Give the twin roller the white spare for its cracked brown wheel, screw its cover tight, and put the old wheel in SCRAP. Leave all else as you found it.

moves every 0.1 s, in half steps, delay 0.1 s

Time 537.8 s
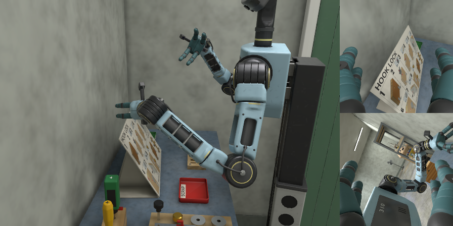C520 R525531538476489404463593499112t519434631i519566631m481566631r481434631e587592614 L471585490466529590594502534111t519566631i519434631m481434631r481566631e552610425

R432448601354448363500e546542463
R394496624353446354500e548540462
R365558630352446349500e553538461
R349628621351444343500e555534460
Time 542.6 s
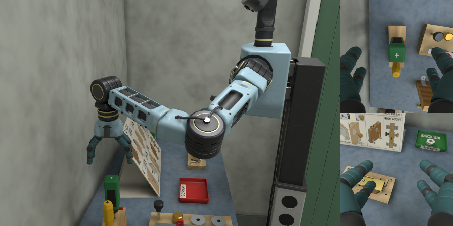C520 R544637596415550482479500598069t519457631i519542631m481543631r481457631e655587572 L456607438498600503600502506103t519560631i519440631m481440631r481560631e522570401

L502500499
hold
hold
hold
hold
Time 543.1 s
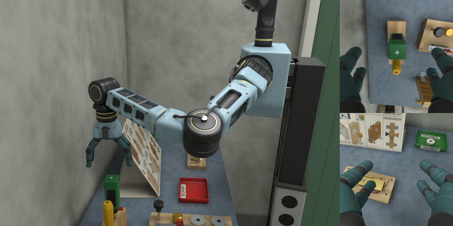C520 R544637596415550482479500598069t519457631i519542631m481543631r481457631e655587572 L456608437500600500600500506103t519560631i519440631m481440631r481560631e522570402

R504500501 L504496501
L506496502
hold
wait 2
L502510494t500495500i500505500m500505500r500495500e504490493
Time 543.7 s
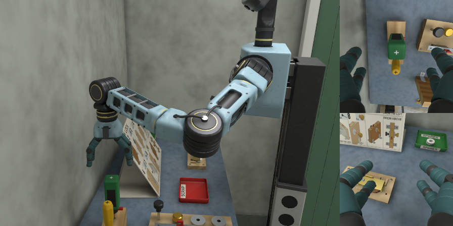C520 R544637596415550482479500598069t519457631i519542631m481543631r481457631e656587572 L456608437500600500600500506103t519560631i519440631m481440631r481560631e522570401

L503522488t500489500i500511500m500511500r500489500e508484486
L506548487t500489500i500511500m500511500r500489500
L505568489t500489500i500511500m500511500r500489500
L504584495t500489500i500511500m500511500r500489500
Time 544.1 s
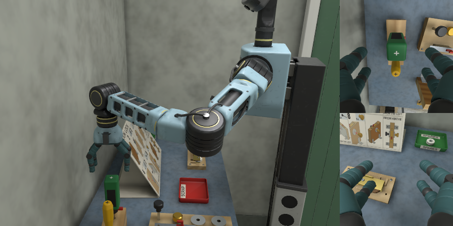C520 R544637596415550482479500598069t519457631i519542631m481543631r481457631e656587572 L456613435500600500600500506083t519549631i519450631m481450631r481550631e523568400

L503590497t500490500i500511500m500511500r500489500
L502590501t500494500i500509500m500509500r500491500
L502586501500500500500i500502500m500502500r500498500
L502570501t500493499i500510499m500510499r500490499
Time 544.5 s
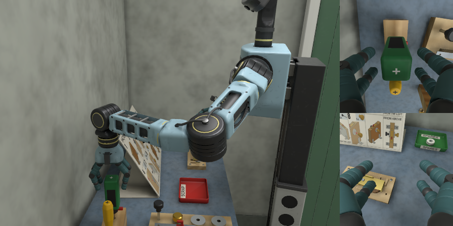C520 R544637596415550482479500598069t519457631i519542631m481543631r481457631e656587572 L456629435500600500600500506061t519539631i519461632m481461632r481539632e524572400

L504550501t500500499i500500499m500500499r500500499
L504526501t500501500
Li500497500m500497500r500503500
L502500501
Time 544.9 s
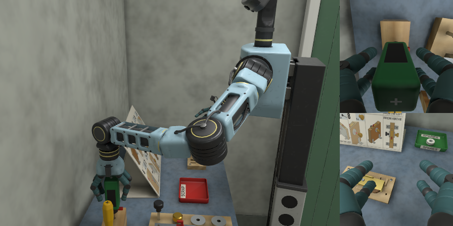C520 R544637596415550482479500598069t519457631i519542631m481543631r481457631e656587572 L457638435501600500600499506058t519537631i519463631m481463631r481537631e525575401

hold
hold
R508498486500484500500 Lt500488500i500512500m500512500r500488500
R513498470500468500500 L502500501
R518502459500458500500 Lt500488500i500512500m500512500r500488500
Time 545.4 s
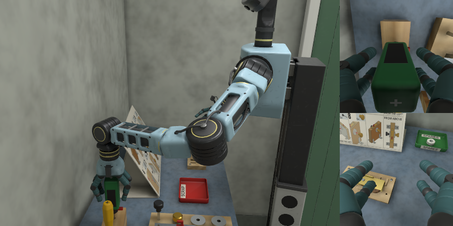C520 R544637595416550480477500597069t519457631i519543631m481543631r481457631e656587573 L456638435500600500600500506054t519535631i519464631m481464631r481536631e525575401

R518506457499454502500 Lt500496499i500506499m500506499r500494499
R518510457499454502500 Lt500489496i500518495m500518495r500483495
R518514457500454500500 Lt500479492i500532487m500532487r500470488
R517518457500454500500 Lt500475490i500539482m500538482r500463483
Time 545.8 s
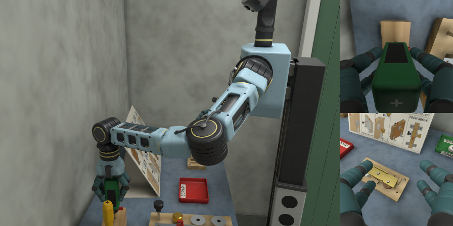C520 R547638588423550459453500588069t519457631i519543631m481543631r481457631e655587578 L456638435500600500600500506037t519526631i519472631m481473631r481526631e525575401

R518522457500456500500 Li500538482r500464483
R514516473500468500500 Lt500481494i500531488m500529489r500472489
R508508486 L502496501t500484495i500528490m500526491r500476491
L502482501
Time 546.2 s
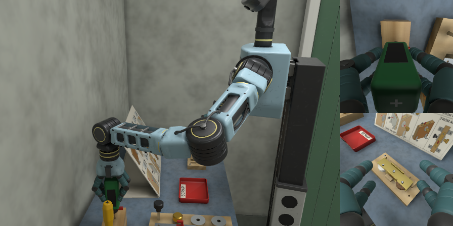C520 R550641580436550441432499574069t519457631i519543631m481543631r481457631e652588585 L456638435500600500600500506035t519525630i519473631m481474631r481524630e525575401

R502500499 L502464501
L504436501t499482494i500530488m500528489r500474489
L504414501t499483495i500528490m500526490r500476491
L504400501t500481494i500532487m500530488r500472489
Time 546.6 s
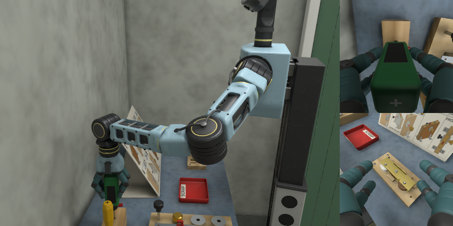C520 R550642579438550440430500572069t519457631i519543631m481543631r481457631e651588585 L456633435500600500600500506035t519525630i519473631m481474631r481525630e525573401

L505396504t500478492i500535484m500534485r500468486
L516402523500504500500t500476490i500538481m500537482r500465483
L531412551500510500500
L550436581500516500500t499476491i500538482
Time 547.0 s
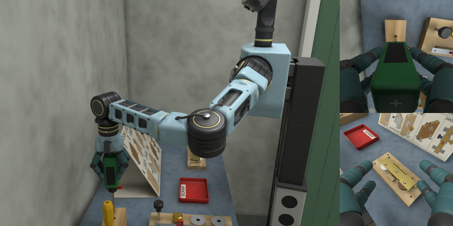C520 R550642579438550440430500572069t519457631i519543631m481543631r481457631e651588585 L457616436500600500600500505035t519525630i519473631m481475631r481524630e524568399

L562460603500520500500t499477491m500536483
L571476614501520498500e481514522
L573484617501522498500e473510528
L572488618501522498500e466502530
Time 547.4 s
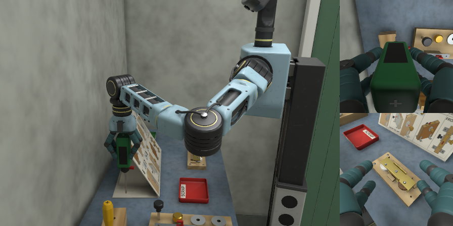C520 R550642579438550440431500572069t519457631i519543631m481543631r481457631e651588585 L467608451500600499600500495035t519525630i519473631m481475631r481524630e522569401

L574492619502522499500e460502538
L574498619502522499500e456502546
L574502619502522499500e453504555
L574506619501522498500e449498562
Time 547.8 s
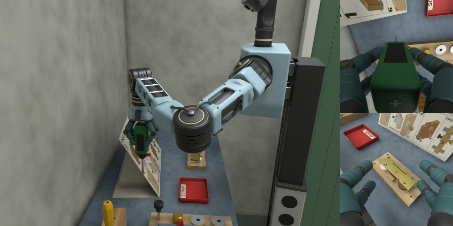C520 R550642580438550440431500572069t519457631i519543631m481543631r481457631e651588585 L479607472500600499598500482035t519525630i519473631m481475631r481524630e515569407

L574508619501522498500e446494572
L574510619502522501500e448494581
L572512618502522501500e451500590
L573512617502522499500e455496599
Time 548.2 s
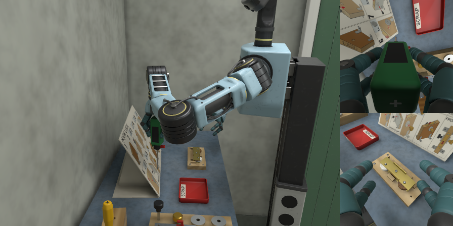C520 R550642580438550440431500572069t519457631i519543631m481543631r481457631e651588585 L491608492500600499595499469035t519525630i519473631m481475631r481524630e506569419

L573512617502522499500e461500605
L575512617502522499500e467494615
L575514617502522501500e474490619
L573516617502522501500
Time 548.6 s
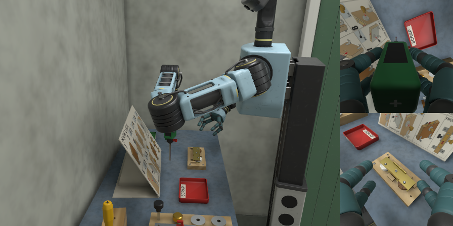C520 R550642580438550440431500572069t519457631i519543631m481543631r481457631e651588585 L504611512501600499590499457035t519525630i519473631m481475631r481524630e499569438

L573518617500522500500
L573522617502522499500
L573528615502522499500
L572534612502522499500
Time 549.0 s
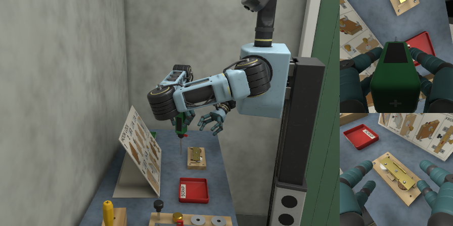C520 R550642580438550440431500572069t519457631i519543631m481543631r481457631e651588585 L516615533500600498584499445035t519525630i519473631m481475631r481524630e498568460

L571536610502522501500
L571538610502522501500
L569538607504520501500
L559534592504518501500
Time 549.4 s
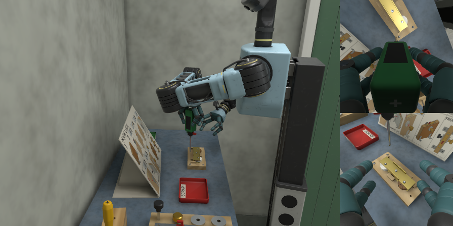C520 R550642580438550440431500572069t519457631i519543631m481543631r481457631e651588585 L528621552501600498576498435035t519525630i519473631m481475631r481524630e505570480

L547524570504514499500
L528512539
L514504516e518508518
hold
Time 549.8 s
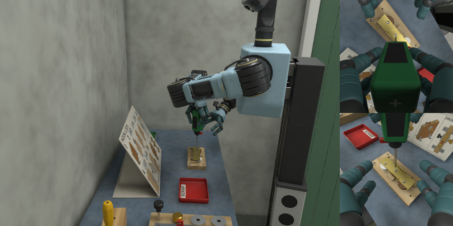C520 R550642580438550440431500572069t519457631i519543631m481543631r481457631e651588585 L536626566501600498570498429035t519525630i519473631m481475631r481524630e513570493

hold
hold
hold
hold
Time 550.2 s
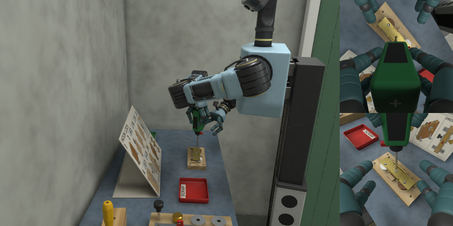C520 R550642580438550440430500572069t519457631i519543631m481543631r481457631e651588585 L537627566501600499570499428035t519525630i519473631m481475631r481524630e514571493

L501498496
R501498496
hold
hold
hold
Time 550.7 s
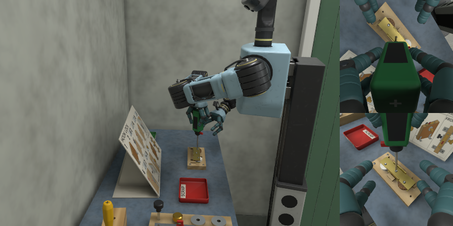C520 R550642580438550440431500572069t519457631i519543631m481543631r481457631e651588585 L536627566501600499570499428035t519525630i519473631m481475631r481524630e514571493

R480508469500498500500 L500496492499500502500
R456516444 L499496487501500502500
R441516431 L498496487
R443510438
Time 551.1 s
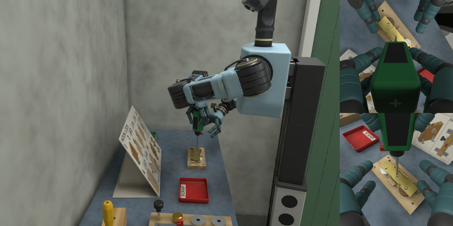C520 R546644574438550439430500571069t519457631i519543631m481543631r481457631e649590586 L536627565500600500570500428035t519525630i519473631m481475631r481524630e514571493

R457504463
R469500491
R480498511
R483498516
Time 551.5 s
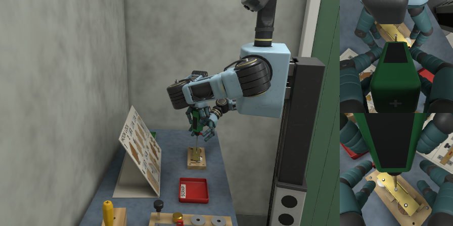C520 R538645569438550439430500571069t519457631i519543631m481543631r481457631e644594587 L536627565500600500570500428035t519525630i519473631m481475631r481524630e513571492

hold
R498498506500500500500 Lt500478492i501538481m501536482
R523498509
R549496518
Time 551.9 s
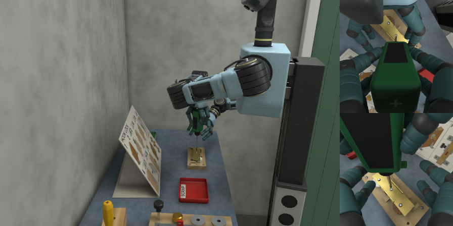C520 R536644571438550439430500571070t519456631i519543631m481543631r481457631e642596589 L536627565500600500570500428035t519525630i519473631m481475631r481524630e513571492

R572488539
R578478554
R558480544
hold
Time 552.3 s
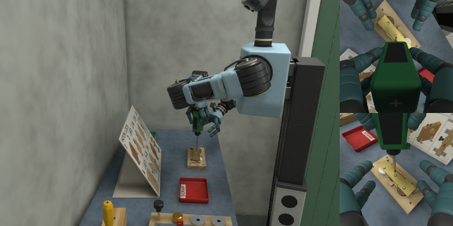C520 R548642578438550439430500571070t519457631i519543631m481543631r481457631e649590587 L536627565500600500570500428035t519525630i519473631m481475631r481524630e513571492

R509496505
hold
hold
L502498499
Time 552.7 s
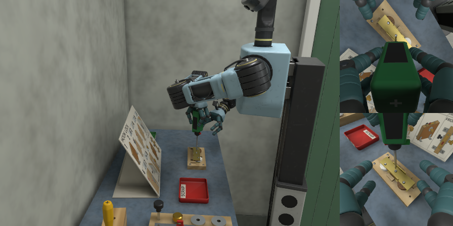C520 R550641580438550439430500571070t519457631i519543631m481543631r481457631e651588586 L536627565500600500570500428035t519525630i519473631m481475631r481524630e513571492

L502502499
L501506498
L501508498
L499510498
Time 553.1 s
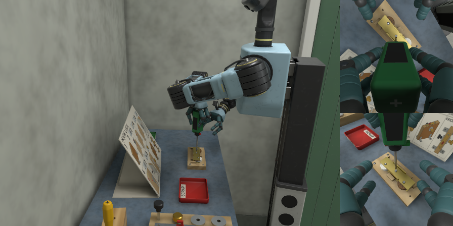C520 R550641580438550439430500571070t519457631i519543631m481543631r481457631e651588586 L536628565500600500570500428035t519525630i519473631m481475631r481524630e513572492

L501510496
L501510496
L503510497
L501510498
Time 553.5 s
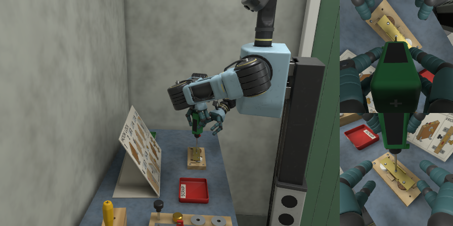C520 R550641580438550439430500571070t519457631i519543631m481543631r481457631e651588586 L536630565500600500570500428035t519525630i519473631m481475631r481524630e513572492

L501512498
R501500498 L501510498t499477492i501538481m501536482r501465483
hold
L499508498
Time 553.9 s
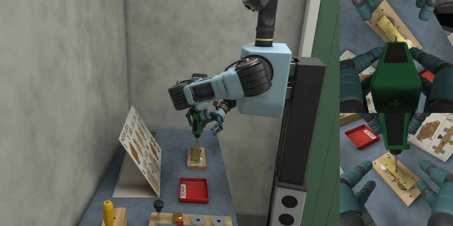C520 R550641580438550439430500571070t519457631i519543631m481543631r481457631e650588586 L536630565500600500570500428035t519525630i519474630m481475630r481524630e514572492

Li501538481m501536482r501465483
L499506496i501538481m501536482r501465483
Li501538481m501536482r501465483
Li501538481m501536482r501465483
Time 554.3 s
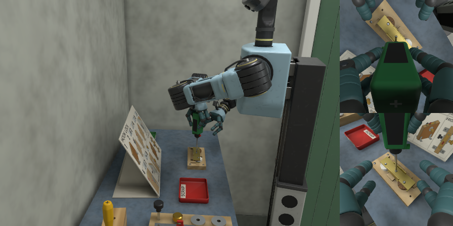C520 R550642580438550439430500571070t519457631i519543631m481543631r481457631e650588586 L536630565500600500570500428035t519525630i519474630m481475630r481524630e514572492

Li501538481m501536482r501465483
Li501538481m501536482r501465483
Li501538481m501536482r501465483
Li501538481m501536482r501465483
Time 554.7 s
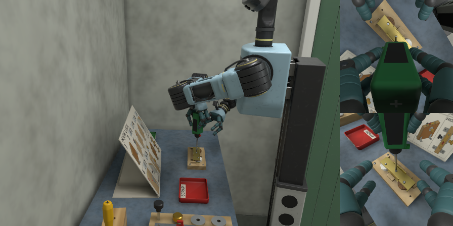C520 R550641580438550439430500571070t519457631i519543631m481543631r481457631e651588586 L536630565500600500570500428035t519525630i519474630m481475630r481524630e513572492

Li501538481m501536482r501465483
Li501538481m501536482r501465483
Li501538481m501536482r501465483
Li501538481m501536482r501465483
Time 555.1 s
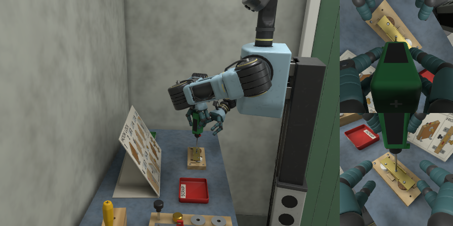C520 R550641580438550439430500571070t519457631i519543631m481543631r481457631e651588586 L536629565500600500570500428035t519525630i519474630m481475630r481524630e513572492

Li501538481m501536482r501465483
Li501538481m501536482r501465483
L499508498i501538481m501536482r501465483
Li501538481m501536482r501465483
